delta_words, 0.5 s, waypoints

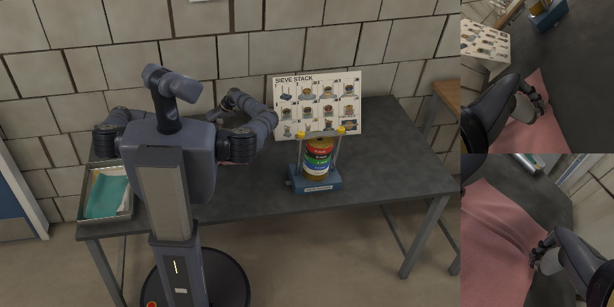R -120 1307 1533, -3 100 0, -99 -3 -14, 0, tips 16 29 124, 24 44 123, 6 45 124, -10 42 56, -22 42 51. L -76 1308 1336, 2 100 0, -99 2 -15, 0, tips 16 -28 123, 20 -43 123, 6 -42 123, -10 -41 57, -22 -42 52. Base. Camera 1324, -2 69 72, 100 3 0

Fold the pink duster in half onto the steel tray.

R right 1 up 4 tipaway 0t501521494i496493497m499492494r500502499l500500500 L up 4 away 1 tipaway 0t502481494i499506497m498506496r499497498l500500500 B500500500
